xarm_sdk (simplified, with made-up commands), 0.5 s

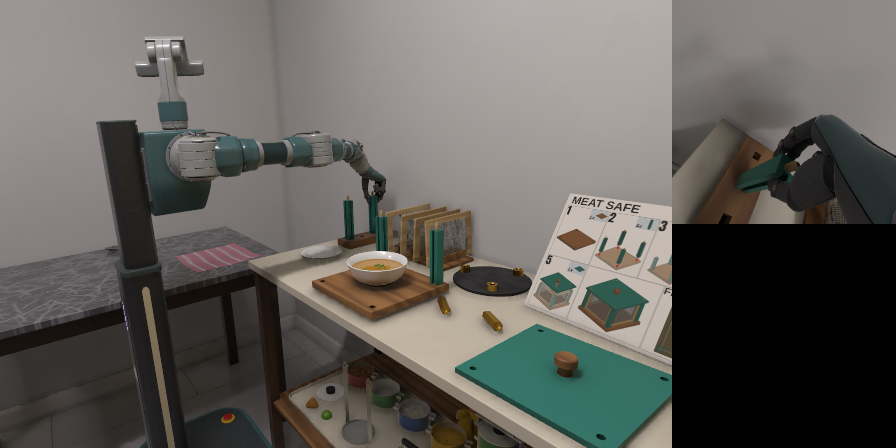R 770 38 163, -1 0 -100, 100 -1 -1, 21, tips 15 29 124, 24 65 125, 6 65 125, -10 40 65, -21 39 58. Base. Camera -255 -1238 476, 54 81 -24, 82 -56 -5
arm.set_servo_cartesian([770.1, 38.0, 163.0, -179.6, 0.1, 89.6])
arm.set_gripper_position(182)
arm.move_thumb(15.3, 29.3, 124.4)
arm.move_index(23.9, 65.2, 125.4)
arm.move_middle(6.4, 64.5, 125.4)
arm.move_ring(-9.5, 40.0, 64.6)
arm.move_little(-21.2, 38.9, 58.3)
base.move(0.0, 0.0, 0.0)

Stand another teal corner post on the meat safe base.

arm.set_servo_cartesian([764.5, 34.3, 194.7, -180.1, 0.2, 90.6])
arm.set_gripper_position(44)
arm.move_thumb(16.4, 47.6, 119.4)
arm.move_index(23.1, 57.5, 122.7)
arm.move_middle(6.2, 54.7, 122.3)
arm.move_ring(-9.5, 40.0, 60.3)
arm.move_little(-20.1, 39.9, 54.2)
